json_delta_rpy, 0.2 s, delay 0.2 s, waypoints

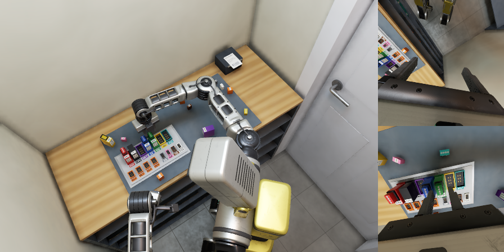R 497 -274 139, 1 0 -100, -68 -73 0, 35. L 318 126 328, 0 0 -100, 0 100 0, 110. Base. Camera 97 259 1301, 17 -45 -88, -97 -24 -6

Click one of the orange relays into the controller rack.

{"right": {"position": {"x": -29.7, "y": -94.1, "z": 5.4}, "rotation": {"roll": -0.3, "pitch": 0.4, "yaw": 24.0}}, "left": {"position": {"x": -0.6, "y": -0.4, "z": -0.3}}, "base": {"forward": -0.7, "left": 0.0, "turn_left": 0.0}}
